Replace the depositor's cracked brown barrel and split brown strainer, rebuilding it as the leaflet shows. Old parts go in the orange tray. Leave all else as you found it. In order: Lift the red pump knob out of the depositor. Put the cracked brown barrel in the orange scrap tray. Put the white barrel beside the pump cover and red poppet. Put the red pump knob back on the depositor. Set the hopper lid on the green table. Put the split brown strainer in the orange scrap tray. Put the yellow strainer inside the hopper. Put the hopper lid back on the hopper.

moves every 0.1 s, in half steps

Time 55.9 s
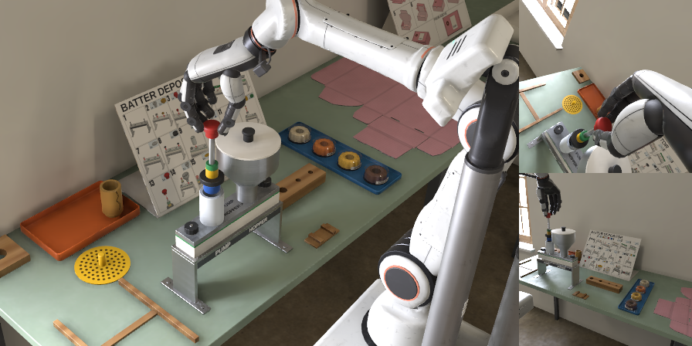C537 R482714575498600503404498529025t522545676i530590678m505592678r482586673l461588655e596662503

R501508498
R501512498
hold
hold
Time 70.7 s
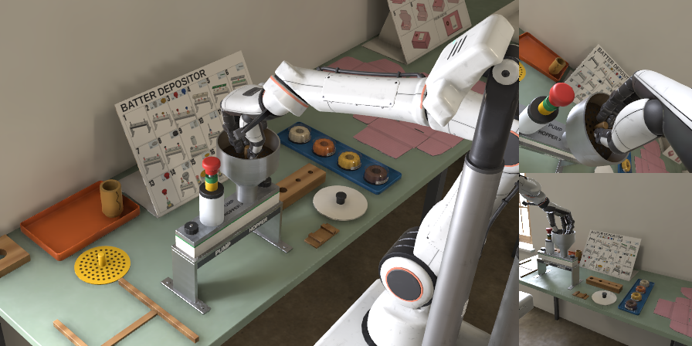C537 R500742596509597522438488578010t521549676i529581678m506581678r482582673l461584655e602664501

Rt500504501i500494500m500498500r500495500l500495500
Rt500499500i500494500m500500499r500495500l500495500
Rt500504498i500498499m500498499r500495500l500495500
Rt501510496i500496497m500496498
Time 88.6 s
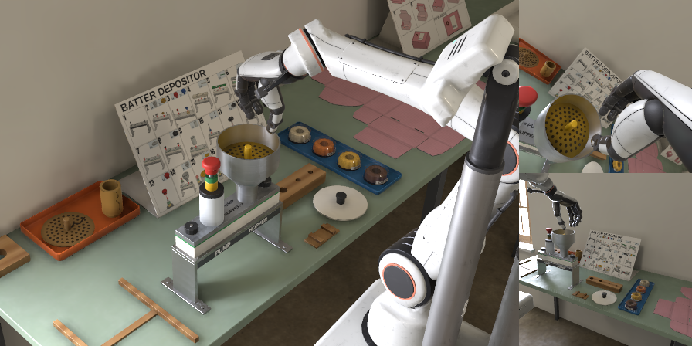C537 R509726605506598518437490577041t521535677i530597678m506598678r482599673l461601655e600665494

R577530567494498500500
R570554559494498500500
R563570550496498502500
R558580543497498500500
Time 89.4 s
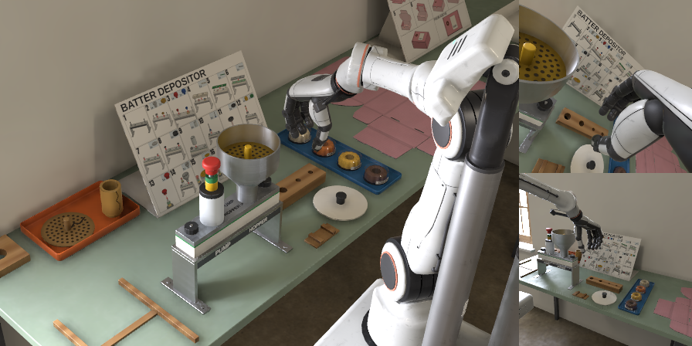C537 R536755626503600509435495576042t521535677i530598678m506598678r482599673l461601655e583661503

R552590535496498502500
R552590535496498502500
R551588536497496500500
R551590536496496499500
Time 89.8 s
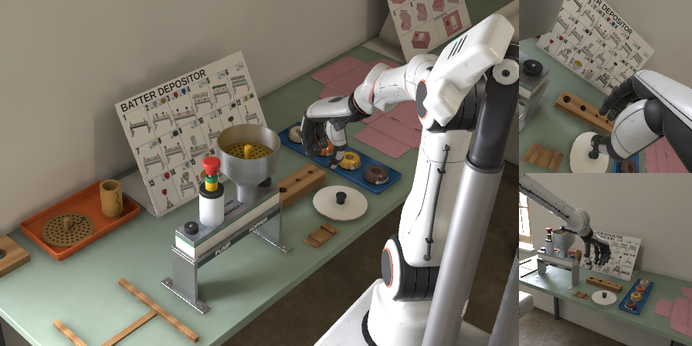C537 R547775634501600505433497574042t521535677i530598678m506598678r482599673l461601655e580660520

R551590536496498499500
R549588535496498502500
R546580532497498500500
R538568526497498500500
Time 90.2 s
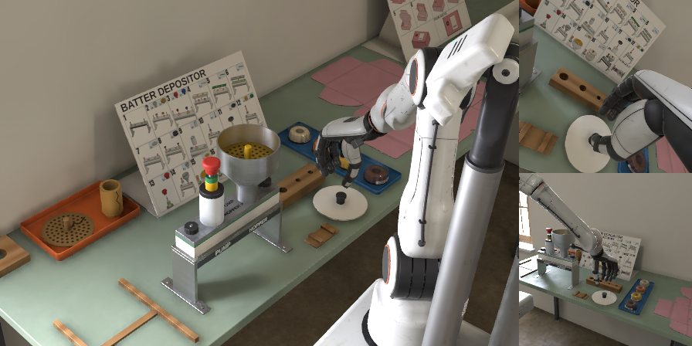C537 R558794642500600501432500573042t521535677i530598678m506598678r482599673l461601655e581663541

R527550521
R515528510
R506510502501500498500
hold
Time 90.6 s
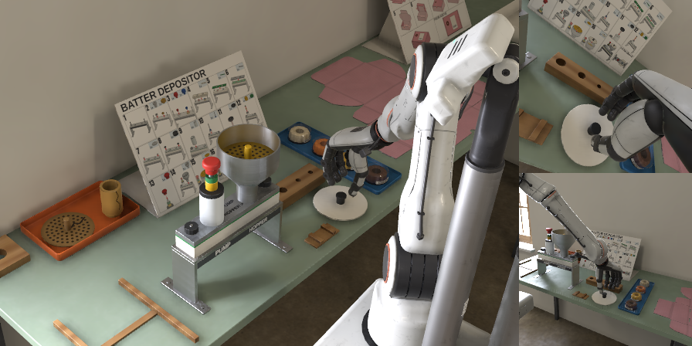C537 R562801645500600500432500573042t521535677i530598678m506598678r482599673l461601655e583666549

hold
hold
hold
R497498497
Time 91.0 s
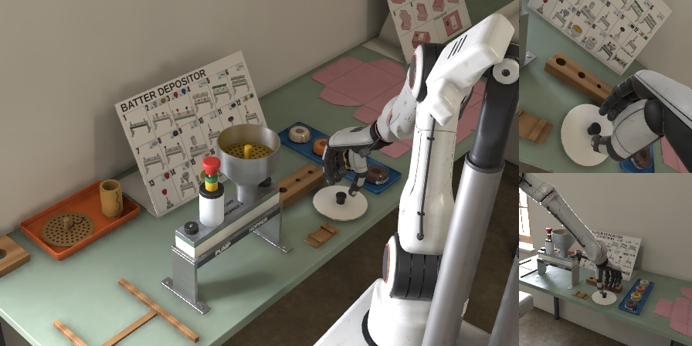C537 R562801645500600500432500573042t521535677i530598678m506598678r482599673l461601655e583666549

hold
hold
hold
R500510497
R498522496
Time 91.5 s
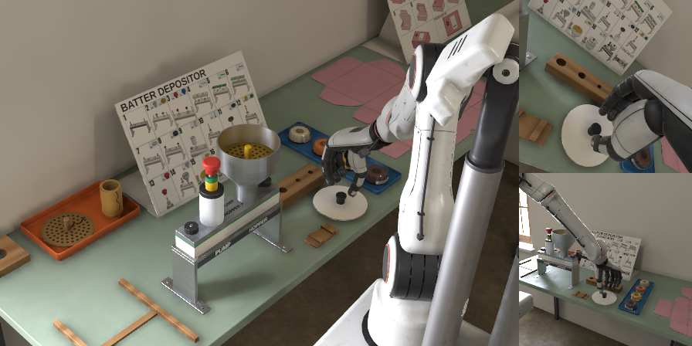C537 R561802645500600500431500573042t521535677i530598678m506598678r482599673l461601655e583666549

R497532497
R498536499t500504500i500497500m500497500r500497500l500497500
R501534498t500510500i500491500m500491500r500491500l500491500
R501524498t500513500i500488500m500488500r500488500l500488500
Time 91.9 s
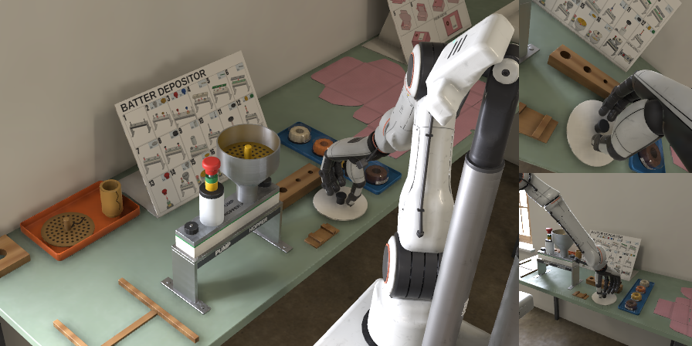C537 R561810644500600500431500573034t521539677i530594678m506595678r482596673l461598655e583668554

R500510500t500512500i500487500m500488500r500487500l500488500
R498502499t500502499i500498499m500499499r500494500l500494500
Rt501507497i500498498m500500498
Rt502516494i499495497m500499498
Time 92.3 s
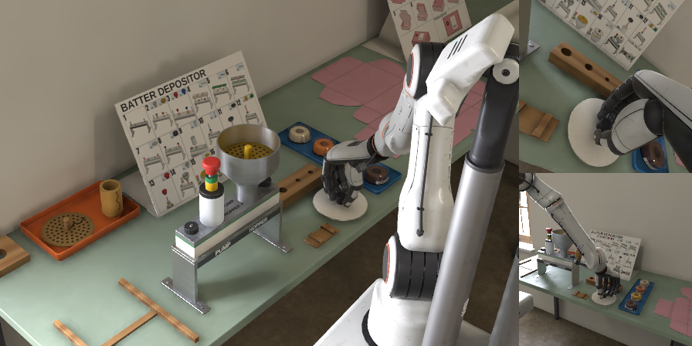C537 R561811644500600500432500573018t521547676i530586677m506588677r482585673l460587655e583669556

Rt502521493i499490497m500495498
Rt501517494i499490497
Ri499488497m501493498r500498500l501499500
Rt501515495i499487496m501492498
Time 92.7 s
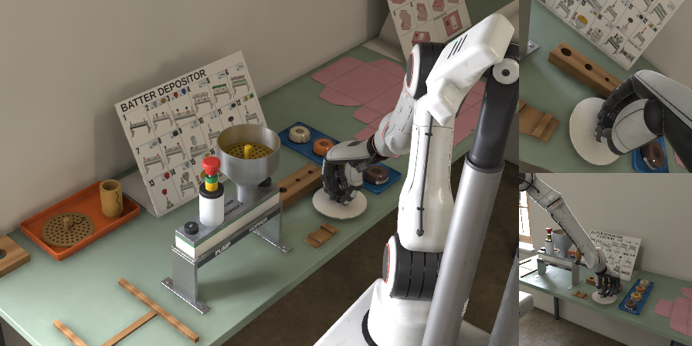C537 R561811644500600500432500573013t522552674i530586677m505588677r482585673l460587655e583669556

hold
Rt501516495r500499500l500499500
hold
hold
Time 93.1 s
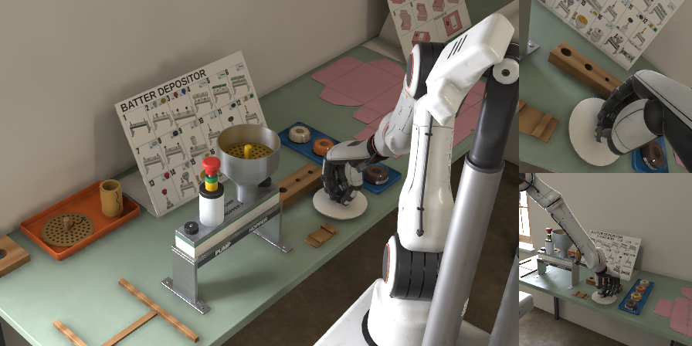C537 R561811644500600500432500573013t522552675i529585677m506587678r482583673l461585655e583669555

R501480498
R500460497
R491438492
R483422485
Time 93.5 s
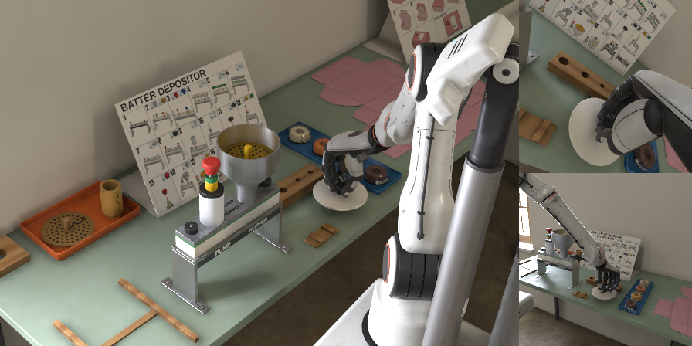C537 R560802643500600500432500573013t522552675i529585677m506587678r482583673l461585655e582666550

R477408480
R470400476
R466398472500498500500
R464398471
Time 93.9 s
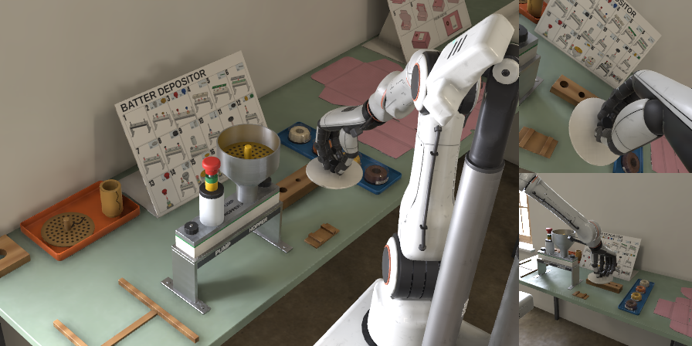C537 R554781639500600501431499572013t522552675i529585677m506587678r482583673l461585655e580661532

R464400471500500500500
R463398473t500516495m500493497
R464400471499500502500
R464400471
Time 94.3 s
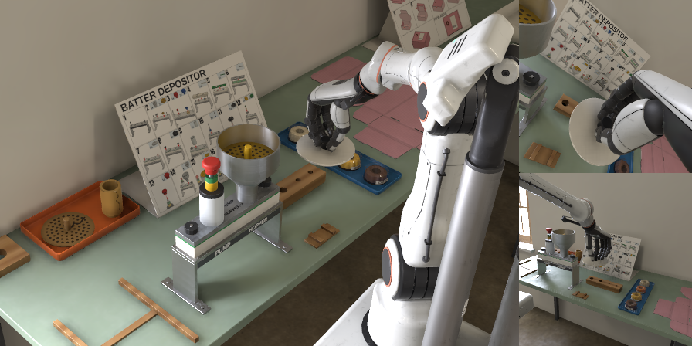C537 R546759633500600502431499573013t521551675i529585677m505586677r482583673l461585655e580660515

R461402471
R461402471500500500500
R460400470
R458404466
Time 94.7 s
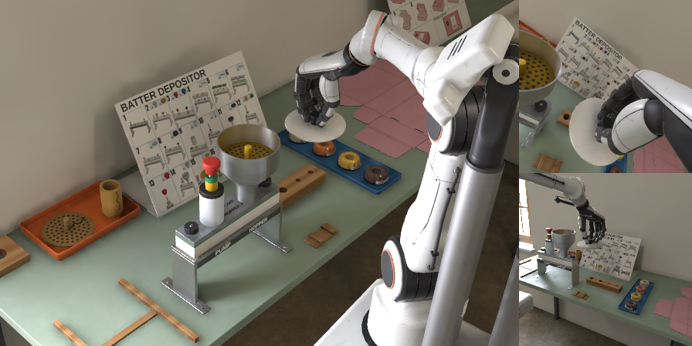C537 R537738626500600502432498573013t521551675i529585677m505586677r482583673l461585655e582661504

R451408462500498503500
R445420457
R436440446500500500500
R425464437500500500500
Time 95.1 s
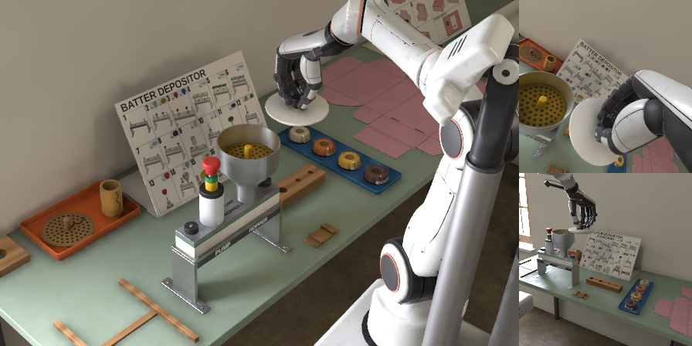C537 R525723616500600503431498573013t521551675i529585677m505586677r482583673l461585655e587662497

R419484431
R418496430
R424506435500500503500
R428512439
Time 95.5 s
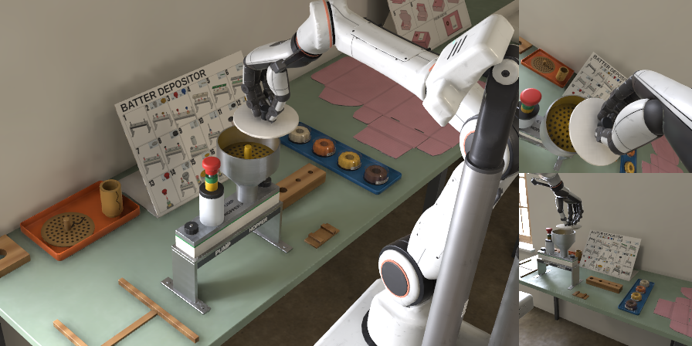C537 R507723601500600504432497573013t521551675i529585677m505586677r482583673l461585655e595664495

R443514453
R463512470
R483508485
hold
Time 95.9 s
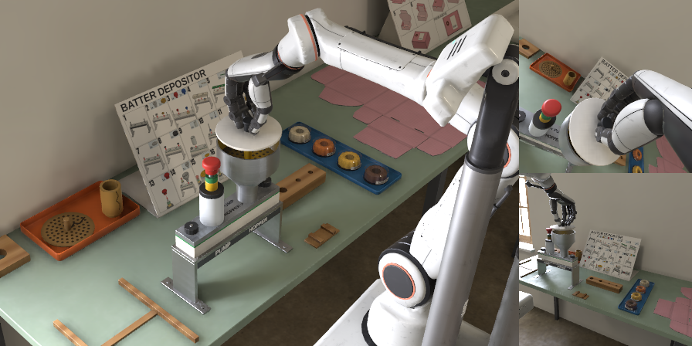C537 R500725595500600504431497573013t521551675i529585677m505586677r482583673l461585655e599664497

hold
Rt499516495i500489496
hold
hold
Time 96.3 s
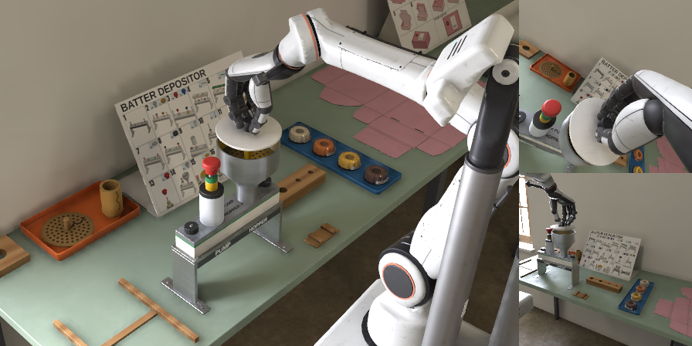C537 R500725595499600504431497573013t520551675i530584677m505587677r482583673l461585655e599664497

R502500501t501517495i499489497m501491497r500498500l500499500
R503500503
hold
hold
hold
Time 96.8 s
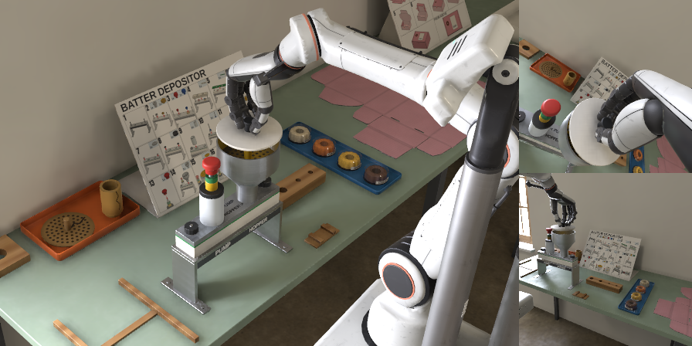C537 R501726595499600504431497573013t520551675i530584677m505587678r482581673l461584655e598664497

R499514502
R497530503500500497500
R499534502
R499526502
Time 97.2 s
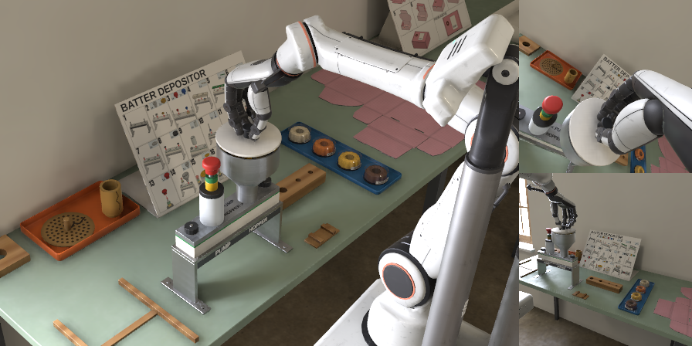C537 R500731596501600504431498573013t520551675i530584677m505587678r482581673l461584655e598663498

R500514500
hold
Rt502518494m501490496
hold
Rt502513496i500492497m500493497
Rt500504499i500497499m500497499
R503500500t500499500i500501500m500501500r500501500l500501500
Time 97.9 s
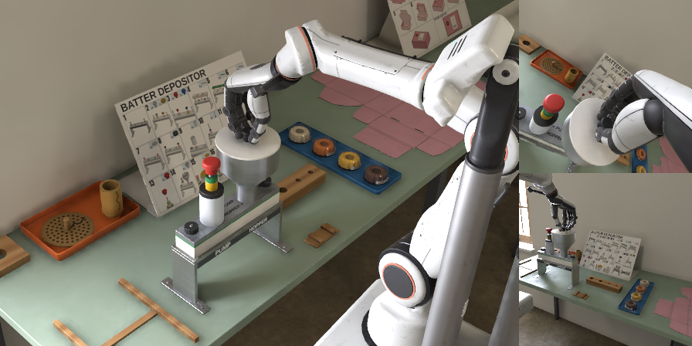C537 R500732596501600503431498573013t520551675i530584677m505587678r482581673l461584655e598663498

R503498500t500498500m500501500r500502500l500502500
Rt500498500i500502500m500502500r500503500l500503500
Rt500498500i500502500m500502500r500503500l500503500
Rt500493500i500506500m500506499r500507500l500507500
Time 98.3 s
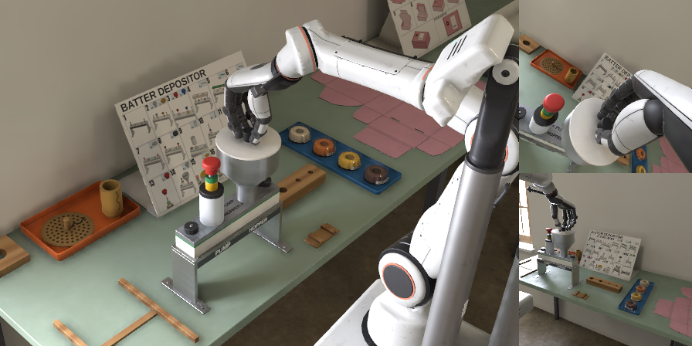C537 R500732596501600503431498573018t520548676i530587678m505590678r482584673l461587655e598663498

Rt501485500i499512500m500510499r500512499l501512500
Rt501487501i500510500m500508500r500512500l500512500
Rt501493501m500504500r500510500l500508500
Rt501498501
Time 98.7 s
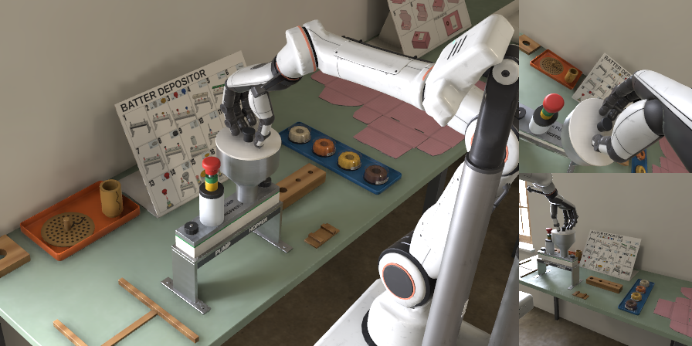C537 R500732596501600504431498573041t521535676i530598678m505599678r482597673l461600655e598663498

R500498500r500502500
R500486500t501499500l500501500
R502470501
R507460501
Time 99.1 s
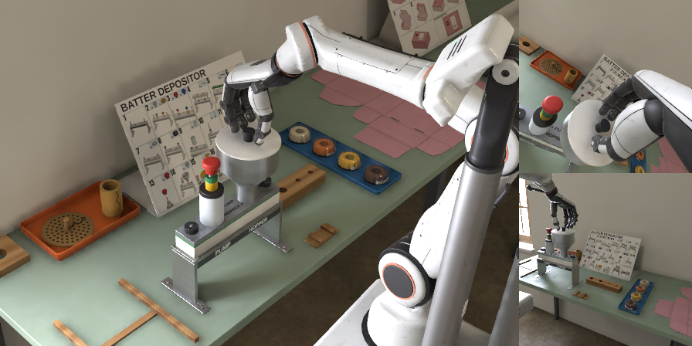C537 R500730596501600504431498573042t521535677i530598678m505598678r482599673l461601655e598663498

R516460503t500497500i500503500m500503500r500503500l500503500
R533456505t500491500i500509500m500509500r500509500l500509500
R552452508t500486500i500514500m500514500r500514500l500513500
R570450511t500483500i500517500m500517500r500516500l501513500
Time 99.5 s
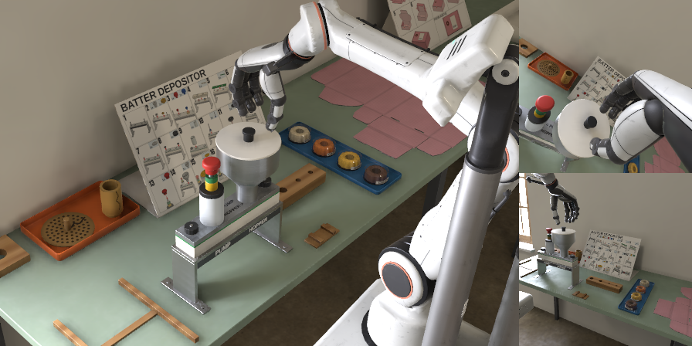C537 R507719597500600504431497573059t521527677i530607678m505607678r482608673l461610655e598665494

R579452513498500499500t500484500i500515500m500515500r500515500l501512500
R579456513r500510500
R573460514l500504500
R553472509l499503500
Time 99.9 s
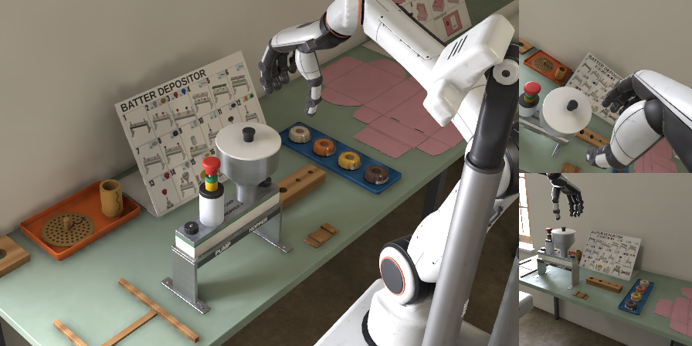C537 R523710600500600503431497573089t521511677i530621678m505622678r482622673l462623655e595666486

R529486507l499503500
R510496504
hold
hold
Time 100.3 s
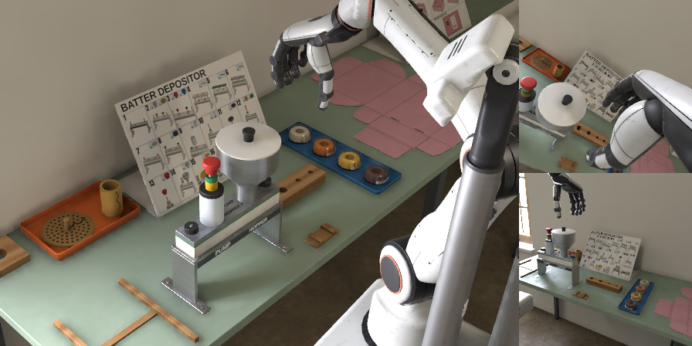C537 R527708601500600503431498573090t521510676i530621678m505622678r482623673l461626655e594666485

hold
hold
R500500500
hold
